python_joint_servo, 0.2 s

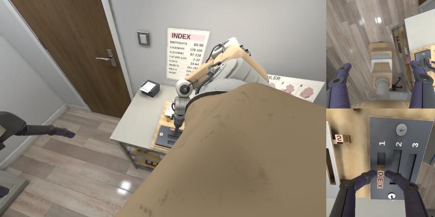R joints 29 82 -78 122 -48 -29 12, 161 -425 64, 0 2 -100, -27 96 2, 19, tips 0 -18 146, 0 17 147. L joints 131 -12 -108 80 -70 44 -87, 347 -2 408, 0 0 -100, 0 -100 0, 126, tips 0 75 146, 0 -74 147. Torso joints 653. Base. Head -60 50. Camera 53 -71 698, 32 -56 -77, -87 -50 0
right.servo_j([0.500, 1.424, -1.354, 2.127, -0.841, -0.515, 0.203])
right.gripper.move(0.019)
right.move_thumb(0.000, -0.018, 0.146)
right.move_index(0.000, 0.017, 0.147)
left.servo_j([2.292, -0.209, -1.891, 1.390, -1.220, 0.775, -1.518])
left.gripper.move(0.126)
left.move_thumb(0.000, 0.075, 0.146)
left.move_index(0.000, -0.074, 0.147)
torso.move(0.653)
base.move(0.000, 0.000, 0.000)
head.move(-1.047, 0.871)

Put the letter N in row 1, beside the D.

right.servo_j([0.499, 1.426, -1.354, 2.130, -0.840, -0.516, 0.204])
right.gripper.move(0.020)
right.move_thumb(0.000, -0.019, 0.146)
head.move(-1.045, 0.871)
